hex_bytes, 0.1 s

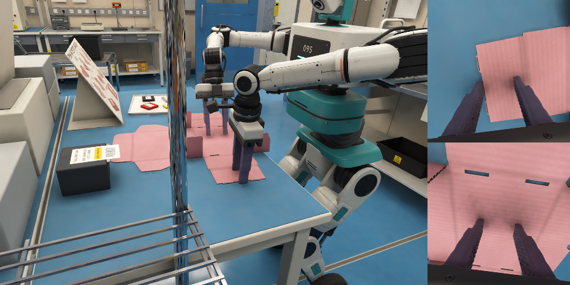R 23 412 911, 8 93 -37, 97 0 23, 50. L 84 416 654, -1 100 6, -22 -6 97, 50. Base. Camera 431, 1 45 89, 100 -3 0

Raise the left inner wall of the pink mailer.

8008008008008008009BA8058097CF7CA8188029CB800800800
